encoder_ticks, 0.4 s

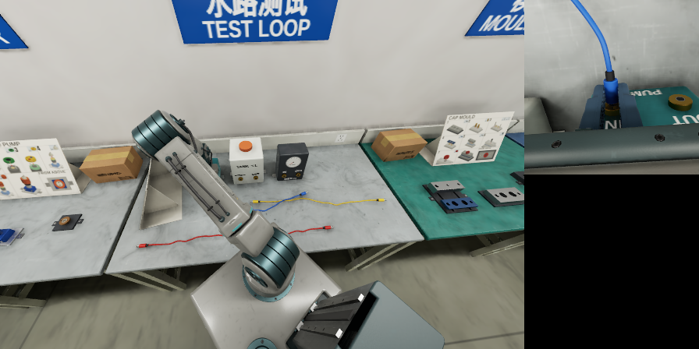R joints -12 53 -28 99 38 38 -2, 581 -74 66, -1 1 -100, 59 81 0, 15. Torso joints 598. Base. Head -42 50. Camera -22 100 805, 48 -43 -76, -67 -74 0
1914,2655,1731,3173,2483,2484,2029,15,598,0,0,2048,1570,2616

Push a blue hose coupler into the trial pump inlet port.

1922,2666,1727,3148,2484,2474,2029,0,598,0,0,2048,1572,2616
